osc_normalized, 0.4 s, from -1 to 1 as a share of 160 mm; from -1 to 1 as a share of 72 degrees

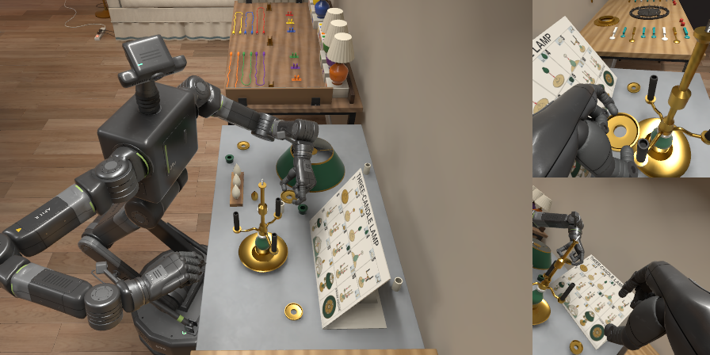R 323 -374 340, 36 54 -76, 42 64 65, 28, tips 15 17 124, 15 76 126, 7 44 74, -10 41 66, -21 39 59. L 429 50 215, -36 -39 -85, -73 68 0, 31, tips 16 -16 108, 16 -78 109, 6 -45 63, -10 -43 56, -22 -42 51. Base. Camera 681 -864 1197, -24 69 -69, 94 33 0

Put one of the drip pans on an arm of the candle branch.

[-0.002, 0.000, 0.001, 0.000, 0.000, 0.000, 0.43, 0.000, 0.000, 0.000, 0.000, 0.000, 0.000, 0.000, 0.000, 0.000, 0.000, 0.000, 0.000, 0.000, 0.000, 0.000, -0.059, -0.005, -0.003, 0.008, -0.001, 0.000, 0.67, 0.000, 0.000, 0.000, 0.000, 0.000, 0.000, 0.000, 0.000, 0.000, 0.000, 0.000, 0.000, 0.000, 0.000, 0.000, 0.000, 0.000, 0.000]
